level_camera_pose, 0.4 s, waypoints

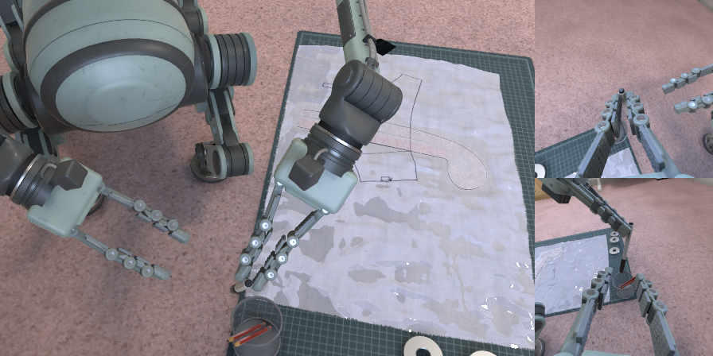R -122 560 318, 82 53 -22, -42 29 -86, 40. L -6 538 280, -50 67 -55, -86 -33 39, 10. Camera 850, 1 79 62, 100 -2 0
R469640330582553478458529414040 L499634320450567445414467539010

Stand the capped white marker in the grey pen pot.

R466638330583552478459530414039 L497644328450558436417489555000
